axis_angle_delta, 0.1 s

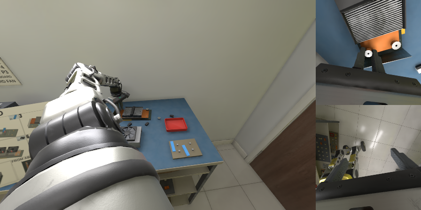R 280 -356 1143, 0 0 -100, 0 -100 0, 110. L 188 745 882, -1 0 -100, -90 -44 1, 18. Base. Head 57 36. Camera 87 74 1360, 44 68 -58, 84 -54 0

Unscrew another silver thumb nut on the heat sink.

right position: 0.0 0.0 0.0
left position: 0.0 0.0 0.0; rotation: 0.00 0.00 1.00 18.2; gripper: 0.0
base: 0.0 0.0 0.0
head: -0.2 0.0
